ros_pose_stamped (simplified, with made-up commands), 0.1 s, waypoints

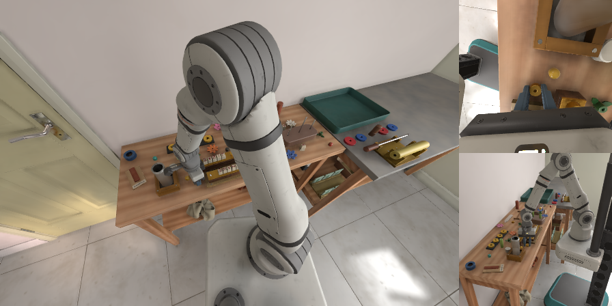R 343 267 14, 1 0 -100, 88 48 0, 22. Base. Camera -2 145 647, 61 -4 -79, -7 -100 0
pose: {position: {x: 0.3432, y: 0.2666, z: 0.0140}, orientation: {x: 0.511, y: 0.860, z: 0.001, w: 0.002}}
gripper: {position: 0.0224}
base: {forward: 0.0000, left: 0.0000, turn_left: 0.000}

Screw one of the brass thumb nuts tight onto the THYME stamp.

pose: {position: {x: 0.3434, y: 0.2658, z: 0.0555}, orientation: {x: 0.511, y: 0.860, z: 0.001, w: 0.002}}
gripper: {position: 0.0142}
base: {forward: 0.0008, left: 0.0000, turn_left: 0.000}
